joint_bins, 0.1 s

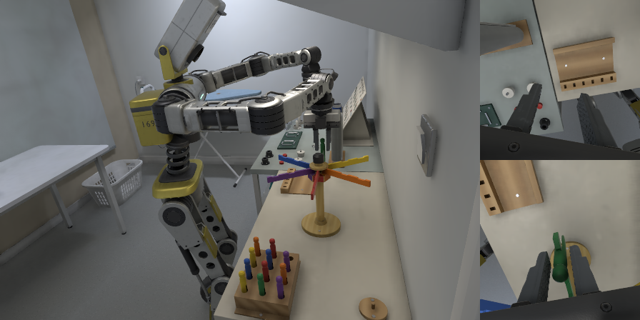R joints 89 28 -87 83 -91 93 -17, 504 -120 221, 0 0 -100, 95 -30 0, 25. L joints 97 22 -87 76 95 -97 -168, 517 98 282, 1 0 -100, -66 -75 0, 45. Torso joints 464. Base. Camera 301 -1077 628, -7 91 -40, 99 2 -13

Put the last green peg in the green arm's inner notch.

131 128 130 127 131 132 128 58 128 128 128 128 128 128 128 103 128 128 128 128
